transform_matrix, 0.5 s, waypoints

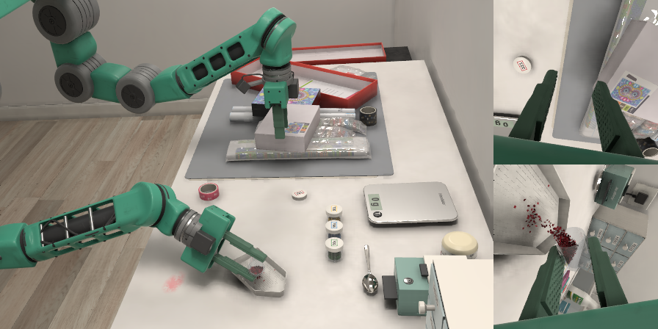R 485 -266 789, 87 -32 -37, 48 38 79, 30. L 500 132 855, 0 0 -100, 6 100 0, 43. Camera 623 -1021 1474, -16 84 -52, 99 12 -10
right matrix: 0.114 0.479 0.871 0.485 0.869 0.376 -0.321 -0.266 -0.481 0.793 -0.373 0.789; gripper: 0.030
left matrix: -0.998 0.065 0.000 0.500 0.065 0.998 -0.002 0.132 0.000 -0.002 -1.000 0.855; gripper: 0.043

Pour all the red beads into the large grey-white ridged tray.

right matrix: -0.021 0.489 0.872 0.488 0.734 0.600 -0.319 -0.263 -0.679 0.633 -0.371 0.791; gripper: 0.000
left matrix: -0.998 0.062 0.000 0.501 0.062 0.998 -0.001 0.132 0.000 -0.001 -1.000 0.855
